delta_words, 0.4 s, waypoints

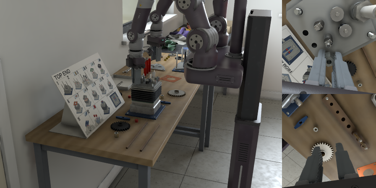R 82 474 1748, 0 100 0, -64 0 76, 27. L -21 523 1514, 1 100 0, 49 -1 -87, 16. Base. Camera 694, 0 36 93, 100 0 0

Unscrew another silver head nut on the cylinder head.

R right 0 L down 1 tipnear 1 ccw 53 close 3 B500500500
